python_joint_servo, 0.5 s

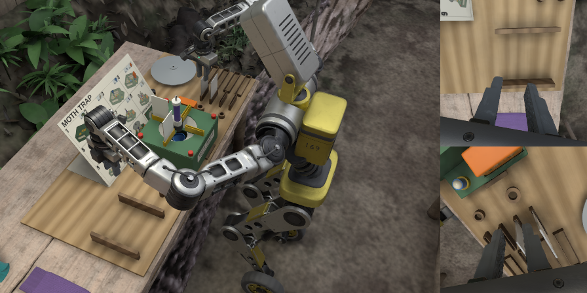R joints 114 42 -110 103 -73 83 -15, 438 -177 193, 0 0 -100, 95 -31 0, 23. L joints 123 63 -108 80 -78 104 -89, 456 420 283, 0 0 -100, -97 25 0, 29. Torso joints 348. Base. Camera -113 1003 1289, 24 -60 -76, -92 -40 3
right.servo_j([1.991, 0.734, -1.916, 1.803, -1.282, 1.449, -0.256])
right.gripper.move(0.023)
left.servo_j([2.139, 1.097, -1.880, 1.389, -1.355, 1.811, -1.546])
left.gripper.move(0.029)
torso.move(0.348)
base.move(0.000, 0.000, 0.000)

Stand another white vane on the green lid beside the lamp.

right.servo_j([1.949, 0.946, -1.938, 1.899, -1.380, 1.447, -0.660])
